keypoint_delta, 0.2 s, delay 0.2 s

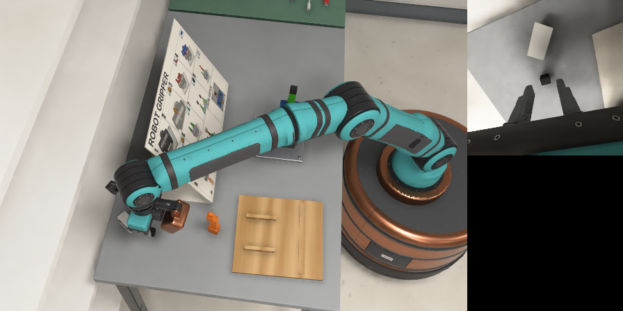R -196 1206 531, 0 100 0, 24 0 97, 38. Camera 2082, 1 85 52, 100 -2 0

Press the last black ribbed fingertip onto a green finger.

R501534500501501500499501500
